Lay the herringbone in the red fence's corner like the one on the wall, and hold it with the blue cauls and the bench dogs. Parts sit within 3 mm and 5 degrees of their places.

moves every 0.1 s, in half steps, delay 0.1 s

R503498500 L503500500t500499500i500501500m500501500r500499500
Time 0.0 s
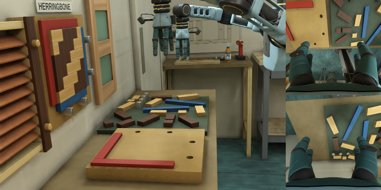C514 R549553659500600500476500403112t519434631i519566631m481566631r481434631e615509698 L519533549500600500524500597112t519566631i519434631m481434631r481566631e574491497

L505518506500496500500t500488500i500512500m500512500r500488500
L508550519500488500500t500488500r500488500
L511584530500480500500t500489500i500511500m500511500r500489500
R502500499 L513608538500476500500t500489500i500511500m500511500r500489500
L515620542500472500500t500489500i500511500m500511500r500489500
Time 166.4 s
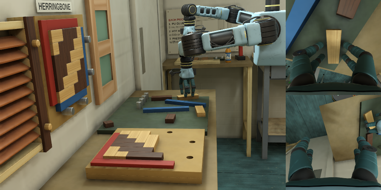C514 R565553714500600500460500408112t519434631i519566631m481566631r481434631e636510741 L552604659500600500482500598046t518531631i519469630m481469631r481530631e552534583

hold
hold
hold
Lt500496500i500504500m500505500r500495500
hold
Lt500496500i500504500m500505500
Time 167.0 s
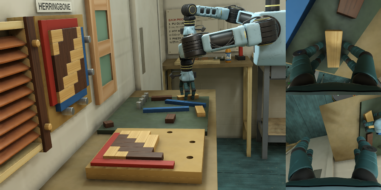C514 R565553714500600500460500408112t519434631i519566631m481566631r481434631e636510741 L552607659500600501482499598045t518530631i519470631m481470631r481530631e552535583

L502498499500498500500t500496500i500504500m500505500r500496500
Lt500496500i500504500m500504500r500496500
L503494497t500496500i500504500m500503500
L502464496500498500500t500499500i500502500m500503499
L500430490500496500500t500497499i500506499m500509498r500493498
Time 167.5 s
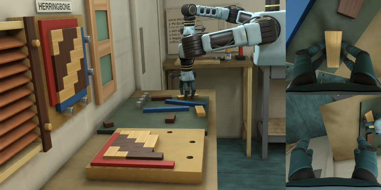C514 R565553714500600500460500408112t519434631i519566631m481566631r481434631e636510741 L552606659500600501481499598034t518524631i519475631m481475631r481525631e552535583

L493414459500488500500t500493498i500512497m500514496r500488496
L484422423500480500500r500487496
L478450389500476500500
L474476369499474498500
L471492362499474498500
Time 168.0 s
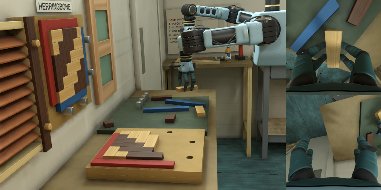C514 R565553714500600500460500408112t519434631i519566631m481566631r481434631e636510741 L550592649500600501472499596031t518524630i519476631m481477631r481524631e551529572

L471498359499472498500
L471500359497472500500
L471500359497472500500
L471500359497474500500
L471500359499474498500
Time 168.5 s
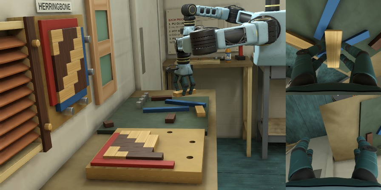C514 R565553714500600500460500408112t519434631i519566631m481566631r481434631e636510741 L544591620500600501454499589031t518524630i519476631m481477631r481524631e557528544

L471500359499474498500
L474500359497472500500
L474500359497472500500
L473500360497472500500
L473500360497474500500
